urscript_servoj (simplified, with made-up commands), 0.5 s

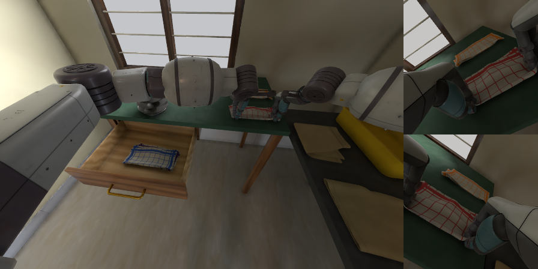R joints 131 59 -103 105 -120 55 -123, 822 -289 821, 2 3 -100, 100 2 2, 0, tips 20 47 153, 30 63 155, 5 61 154. L joints 122 20 -91 96 48 -79 82, 818 -105 821, 3 -3 -100, -100 0 -3, 0, tips 19 -48 154, 28 -64 155, 6 -61 154. Torso joints 285. Base. Head 7 46. Camera 256 10 1236, 69 8 -72, 12 -99 0
right: servoj([2.2861, 1.0358, -1.7973, 1.8349, -2.0982, 0.9581, -2.1456])
right: rq_move(255)
right: set_thumb([0.020, 0.047, 0.153])
right: set_index([0.030, 0.063, 0.155])
right: set_middle([0.005, 0.061, 0.154])
left: servoj([2.1288, 0.3505, -1.5957, 1.6816, 0.8413, -1.3725, 1.4291])
left: rq_move(255)
left: set_thumb([0.019, -0.048, 0.154])
left: set_index([0.028, -0.064, 0.155])
left: set_middle([0.006, -0.061, 0.154])
set_torso([0.285])
set_base([0.000, 0.000, 0.0000])
set_head([0.1189, 0.8001])

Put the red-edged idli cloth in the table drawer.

right: servoj([2.2962, 1.0413, -1.7871, 1.8461, -2.0983, 0.9672, -2.1440])
right: set_thumb([0.024, 0.070, 0.145])
right: set_index([0.029, 0.046, 0.148])
right: set_middle([0.006, 0.054, 0.150])
left: servoj([2.1377, 0.3539, -1.5840, 1.6915, 0.8384, -1.3799, 1.4308])
left: set_thumb([0.024, -0.072, 0.145])
left: set_index([0.028, -0.046, 0.148])
left: set_middle([0.006, -0.056, 0.151])
